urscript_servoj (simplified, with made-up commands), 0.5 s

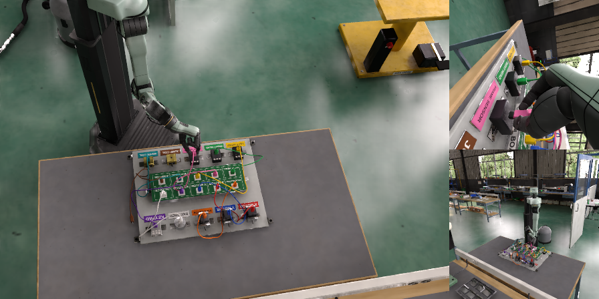R joints 48 2 131 37 -82 -77, 504 -276 866, 46 -48 -75, 84 51 19, 4, tips 20 40 149, 21 72 151, 8 54 76, -14 52 68. Torso joints 513. Base. Camera 902 -1220 2754, -13 47 -87, 92 39 8
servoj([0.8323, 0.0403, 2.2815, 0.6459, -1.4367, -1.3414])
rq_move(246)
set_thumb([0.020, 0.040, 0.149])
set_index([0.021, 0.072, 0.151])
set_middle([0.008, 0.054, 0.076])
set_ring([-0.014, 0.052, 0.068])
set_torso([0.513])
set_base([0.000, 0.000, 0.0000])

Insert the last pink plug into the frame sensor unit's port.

servoj([0.8298, 0.0314, 2.2870, 0.6437, -1.4347, -1.3412])
rq_move(255)
set_thumb([0.023, 0.052, 0.145])
set_index([0.023, 0.058, 0.146])
set_ring([-0.014, 0.052, 0.067])
